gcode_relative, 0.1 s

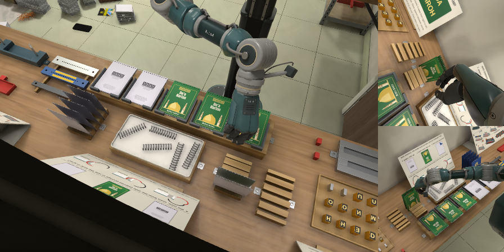R 584 82 212, 1 -24 -97, 88 46 -10, 10, tips 15 34 124, 23 60 125, 7 60 126, -10 40 66, -22 39 60. Base. Camera 935 83 817, -46 -18 -87, -38 93 1

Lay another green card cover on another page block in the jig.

G91 G1 X20.0 Y10.2 Z-3.5 A3.3 B0.1 C-6.6 S10.3
